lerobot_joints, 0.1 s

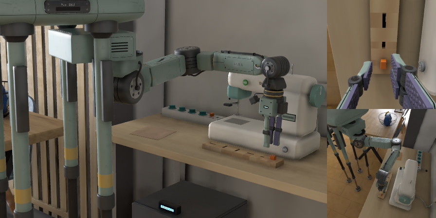R joints -27 96 86 105 -97 -93 -6, 667 -209 82, 0 1 -100, 95 31 0, 30. Torso joints 600. Base. Camera -487 -1468 589, 49 84 -24, 86 -51 1
{"j1.pos": -27.4, "j2.pos": 96.2, "j3.pos": 86.0, "j4.pos": 105.1, "j5.pos": -97.2, "j6.pos": -92.8, "j7.pos": -6.0, "grip.pos": 25, "t1.pos": 600.2, "forward.pos": 0.0, "left.pos": 0.0, "turn_left.pos": 0.0}

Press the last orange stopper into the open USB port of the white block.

{"j1.pos": -26.0, "j2.pos": 94.9, "j3.pos": 87.7, "j4.pos": 103.9, "j5.pos": -95.1, "j6.pos": -90.9, "j7.pos": -6.0, "grip.pos": 25, "t1.pos": 600.9, "forward.pos": 0.0, "left.pos": 0.0, "turn_left.pos": 0.0}
